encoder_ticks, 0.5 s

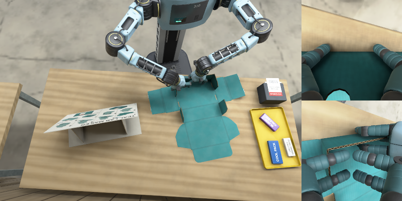R joints 98 46 -107 103 116 -60 -40, 442 -79 856, -12 46 -88, 6 89 45, 3, tips 19 -10 110, 19 9 109, -19 9 109, -19 -10 110. L joints 97 18 -111 100 93 -70 -10, 417 19 795, 0 0 -100, 0 100 0, 70, tips 19 43 130, 19 -43 130, -19 -42 129, -19 44 129. Torso joints 608. Base. Camera 839 -349 1857, -32 6 -95, 19 98 0
3158,2566,829,3224,3371,1368,1589,3,19,-10,110,19,9,109,-19,9,109,-19,-10,110,3148,2255,782,3184,3107,1252,1935,70,19,43,130,19,-43,130,-19,-42,129,-19,44,129,608,0,0,2048

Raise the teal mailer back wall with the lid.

3164,2488,867,3047,3382,1345,1491,3,19,-10,109,19,9,109,-19,10,109,-19,-10,110,3134,2243,775,3163,3100,1260,1928,70,18,43,129,19,-43,130,-19,-44,129,-19,42,129,607,0,0,2048
